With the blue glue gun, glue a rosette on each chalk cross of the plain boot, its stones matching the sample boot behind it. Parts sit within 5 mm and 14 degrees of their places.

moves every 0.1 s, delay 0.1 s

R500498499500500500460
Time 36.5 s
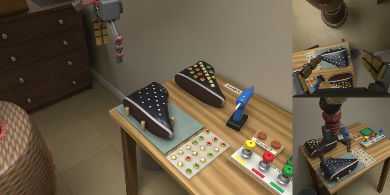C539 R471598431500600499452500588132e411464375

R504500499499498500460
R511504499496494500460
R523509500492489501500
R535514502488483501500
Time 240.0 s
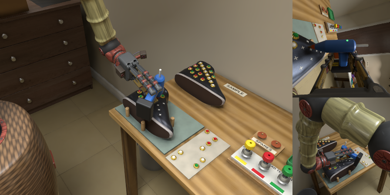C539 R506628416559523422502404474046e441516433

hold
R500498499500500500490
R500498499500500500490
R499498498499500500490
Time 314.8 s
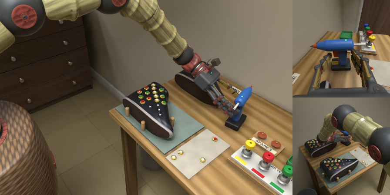C539 R586652425570546445438499421072e475548417

hold
hold
hold
hold
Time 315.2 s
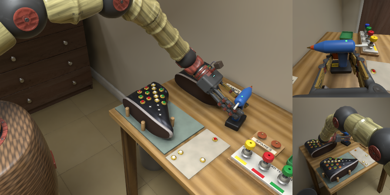C539 R587652424570545445438500421048e475548417

hold
hold
R498490498500500501500
R495480498498499502500
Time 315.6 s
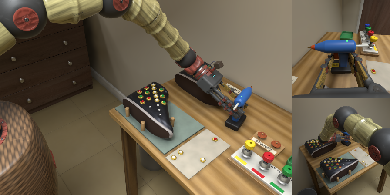C539 R587651424570545444438499421046e475548417

R490463497494498504500
R481454496490498507500
R468456493485497511500
R456465490481496514500
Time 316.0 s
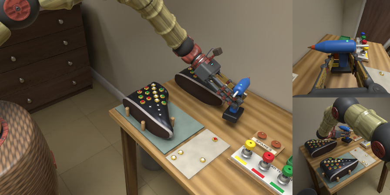C539 R579635422567545441443481420046e470532416

R449476489478495515500
R445483489477495516500
R444488488476495517500
R444487488476495517500
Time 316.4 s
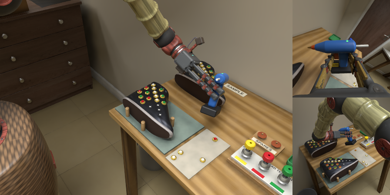C539 R555627418563539433459443428046e460520419

R442488487476496517500
R441489487477496517500
R439492487477495516500
R439496487478495516500
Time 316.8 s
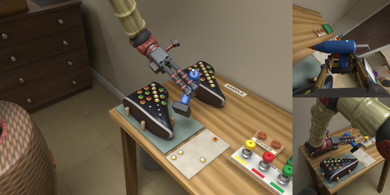C539 R530624414560531426483415451046e450513423

R444500488480497514500
R452503490484498511500
R465504492489498507500
R478503494494499505500
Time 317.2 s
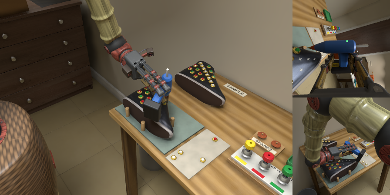C539 R509625410560523423500404471046e442513429

R489502496497500503500
R497502497
Re505506507
hold
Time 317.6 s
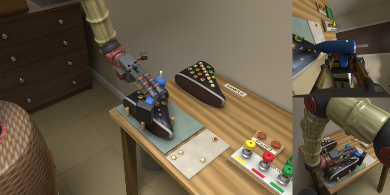C539 R507626410559522422502404474046e442514430

hold
hold
R498501498
R498504498499500500490
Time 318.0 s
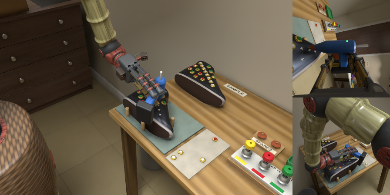C539 R507627410559523422502404474046e442514430

hold
hold
hold
hold
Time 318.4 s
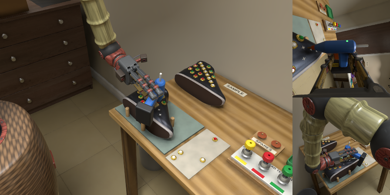C539 R506628410559522422502403474044e442515431

R500498498500500500490
R500498498500500500490
R499498499500500500490
R499498499500500500490
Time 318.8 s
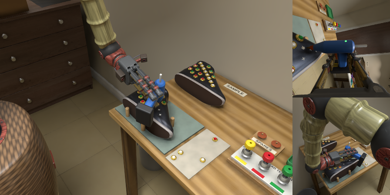C539 R507628410559522422502403474038e442515431

R499498499500500500490
hold
R500498498500500500510
R500497498500500500505
R500496499
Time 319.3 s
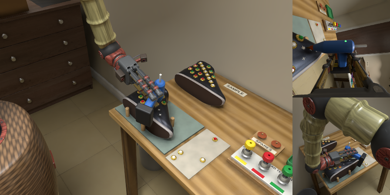C539 R507628409559522422502404474038e442515431

R499494499
R499492499
R499488499
R502486499
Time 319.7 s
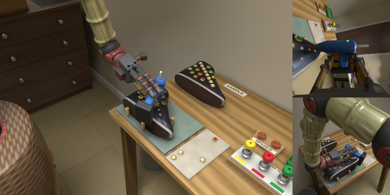C539 R506625410559522422502404474046e441513430

R516488501504501497500
R532492505509503493500
R549497509514504489500
R560500511519505486500
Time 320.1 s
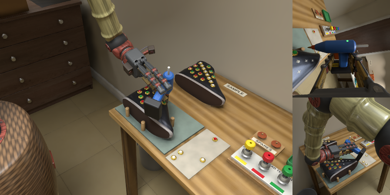C539 R519622412558526423491408462046e447512426

R564503512522505484500
R564505512524505482500
R562508512525505481500
R561509512525505481500
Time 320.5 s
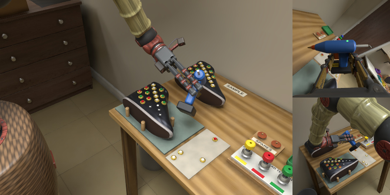C539 R548626417559537428465432436046e458518421

R561510512525505481500
R560511512525505481500
R557517512524505482500
R552524511523505483500
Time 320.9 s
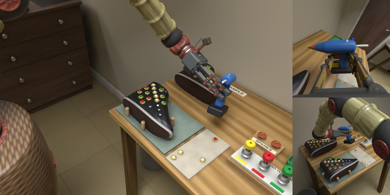C539 R574632422564544437444471423046e469530418

R539535508519504485500
R524541505514502489500
R511536502508500493500
R503523500505500497520
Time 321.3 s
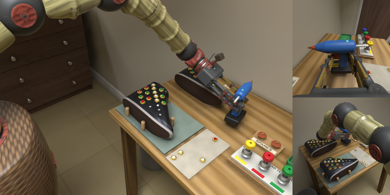C539 R587649425569545443437498422046e475547417

R499510499
hold
R498500499500499500500
hold
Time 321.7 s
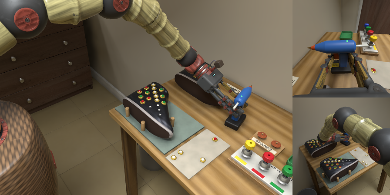C539 R587652425569545444437500422049e475549417

hold
hold
hold
hold
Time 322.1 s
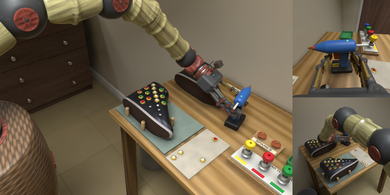C539 R587652425569545444437500422066e475549417

hold
R492494504
R484489510
R475482517
R469480517502501501460
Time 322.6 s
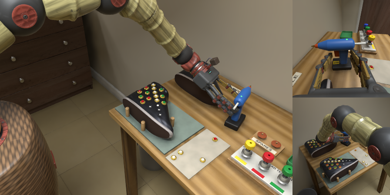C539 R581648429570545444438500422066e472544420

R467485504505504504460
R467493486510507507460
R465499467516510511500
R460502455520512515500
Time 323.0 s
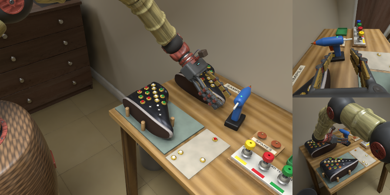C539 R566645426560559446431505428062e467528417

R457503449522513516462
R455504448523514517500
R454504448523515517500
R455504449523515517500
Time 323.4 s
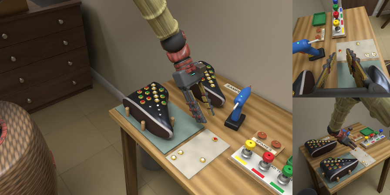C539 R546647405535586462417509445028e464506398

R456507449523514517500
R458511450523514517500
R464520457520513515500
R473527467517510512500
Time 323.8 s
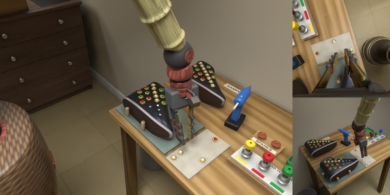C539 R528653385508599489406504465024e466497377

R483527480511507508500
R492519490506504504500
R496510497502501502500
R497504499
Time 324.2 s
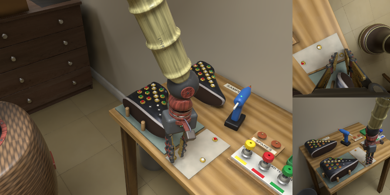C539 R524663379500600500404500472024e472502370

hold
hold
hold
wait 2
R498498502
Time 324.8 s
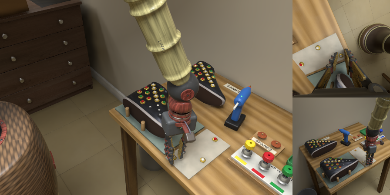C539 R523663379500600500404500472024e472503370

hold
hold
R499499500
hold
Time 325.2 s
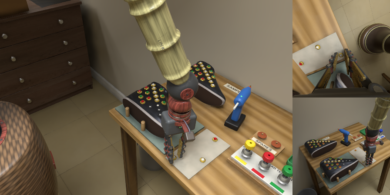C539 R523663380500600500404500472024e472502370

hold
R499502500
R499506500
R499507501
R499504501500501500491
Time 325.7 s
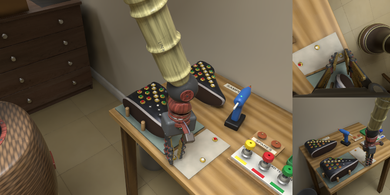C539 R523665380500600500404499472024e474504371

R499502500
hold
hold
hold
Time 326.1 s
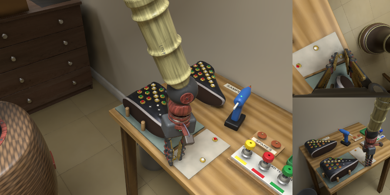C539 R523667380499600500404499473019e474505371

hold
hold
hold
R499489501
R498477503
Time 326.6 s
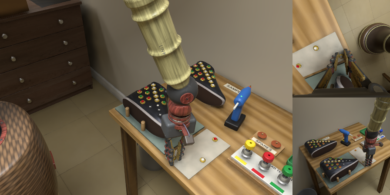C539 R523665380499600500404499473019e473504371

R496461510500502500500
R492452520500504501500
R490449534500507501500
R486454545500510502500
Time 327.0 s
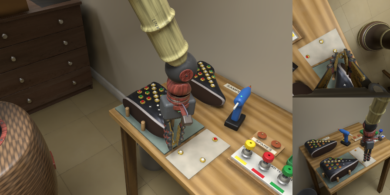C539 R521647389500600500402500479019e462492374

R483465555500512503500
R482478561501513503500
R483492559501512502500
R484503552501510502500
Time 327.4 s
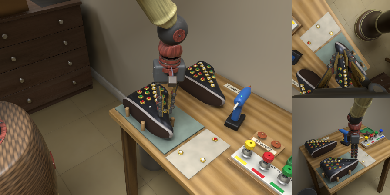C539 R514637413497600499400497497019e455488385

R488509535501506501500
R493511519501503501500
R496509507
R499504501501501500500
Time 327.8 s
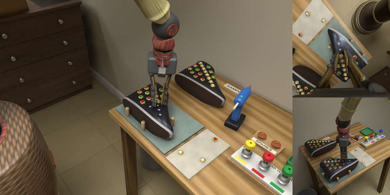C539 R511642424495600500400495503019e455491391

R499501499
hold
hold
hold
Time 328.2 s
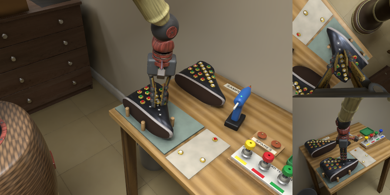C539 R511642424496600500400496503019e456492391

hold
hold
R500498497
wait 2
R500499498
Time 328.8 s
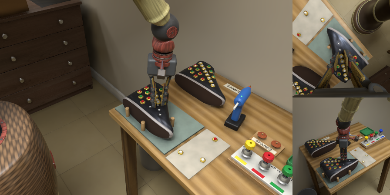C539 R511642424496600500400496503019e456491391

hold
hold
R499502501
R499505503
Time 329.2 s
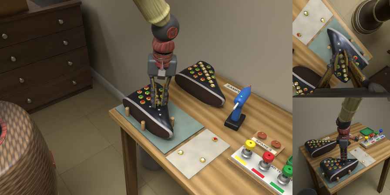C539 R511643424496600500400496503019e456492391

R499506502
R499504500501500500510
R499501498501500500504
R499499498
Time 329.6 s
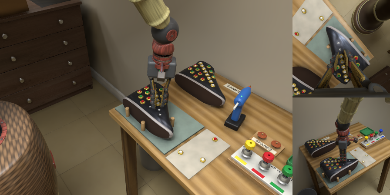C539 R511646425495600501400495503019e457493392

R500499499
R500499499
hold
hold
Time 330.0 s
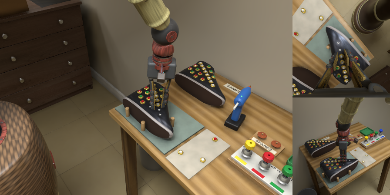C539 R511646425495600501400495503023e457494392

hold
hold
R500489499
R502480499499499500540
R508477500497497498540
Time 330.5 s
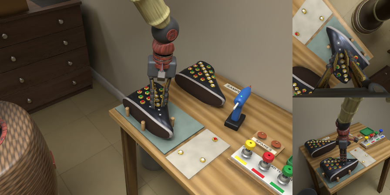C539 R512642425496600500400496503023e455491392

R515482502493494496540
R526490506488490494540
R536497509484487492540
R543501510481484490539
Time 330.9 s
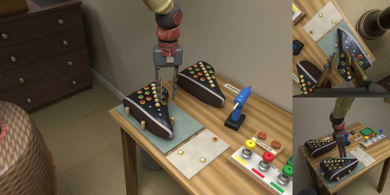C539 R522637427505599484401503489042e456495398

R546500510479482488500
R547499510478482487500
R547499511478482487500
R547499511478482488500
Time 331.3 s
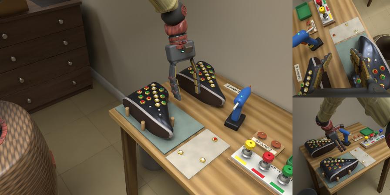C539 R543638431527587458408510461072e461509411

R547500511479481488500
R548502509479481487500
R547504506479481487500
R542509501480483488500
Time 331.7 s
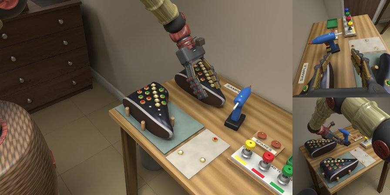C539 R564639436553564445424507435072e465527420

R536514496483485490500
R526515493488488492500
R516511492493492494500
R506506494496496497500
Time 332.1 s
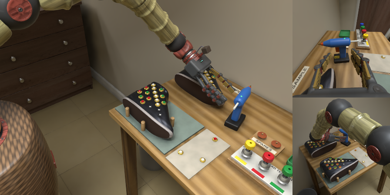C539 R576645434568547444437500423072e469540422

R501501497
hold
hold
hold
